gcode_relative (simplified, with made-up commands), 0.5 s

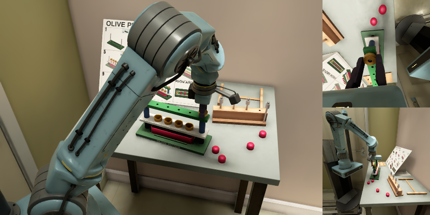R 523 9 149, 0 0 -100, -84 -54 0, 27. Base. Camera -27 -457 736, 50 60 -62, 75 -66 -3

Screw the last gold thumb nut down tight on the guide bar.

G91 G1 X-0.8 Y13.1 Z-1.2 A-0.2 B-0.3 C-57.4 S0.0
